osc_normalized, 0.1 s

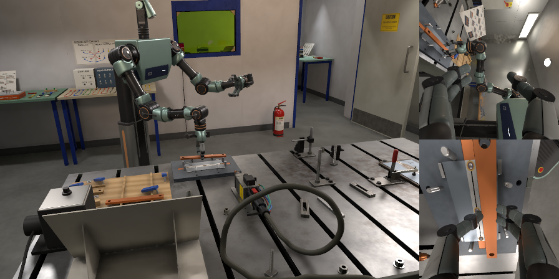R 531 -212 70, -1 1 -100, -62 79 1, 20, tips 0 -18 145, 12 18 146, -12 19 147. L 547 144 370, -6 -100 -4, -7 -3 100, 64, tips 0 41 146, 12 -40 147, -12 -40 147. Base. Camera 1293 -1522 707, -45 83 -34, 88 46 -4

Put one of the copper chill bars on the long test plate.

[0.000, 0.000, 0.000, 0.000, 0.000, 0.000, 0.92, 0.000, 0.000, 0.000, 0.000, 0.000, 0.000, 0.000, 0.000, 0.000, 0.000, 0.000, 0.000, 0.000, 0.000, 0.000, -0.01, 0.000, 0.000, 0.000, 0.000, 0.000, 0.000, 0.000, 0.000, 0.000, 0.000, 0.000, 0.000]
